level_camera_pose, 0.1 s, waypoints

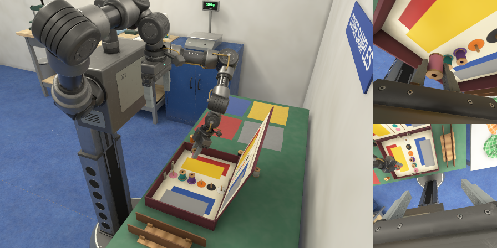R -87 389 748, 0 100 0, -37 0 -93, 110. L 42 843 999, -41 91 -10, 23 0 -97, 31. Base. Camera 1752, 0 56 83, 100 0 0
R478597437500600500463500407110 L510711500459591490523500403031 B500500500

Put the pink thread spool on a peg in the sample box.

L496712493458591502495500400023 B501500500
